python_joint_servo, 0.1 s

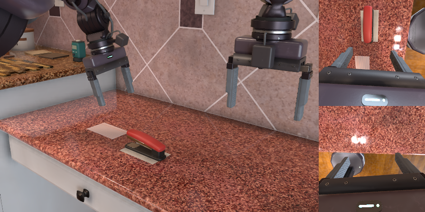R joints -28 127 20 96 -73 31 116, 466 -431 237, 0 0 -100, 0 -100 0, 110. L joints 112 14 -119 84 -53 21 62, 560 -4 163, 11 -22 -97, -97 20 -16, 90. Torso joints 695. Camera -119 -594 429, 79 52 -32, 55 -83 1
right.servo_j([-0.482, 2.216, 0.342, 1.676, -1.268, 0.533, 2.027])
right.gripper.move(0.110)
left.servo_j([1.952, 0.246, -2.075, 1.473, -0.927, 0.361, 1.088])
left.gripper.move(0.090)
torso.move(0.695)

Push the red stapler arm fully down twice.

finish()
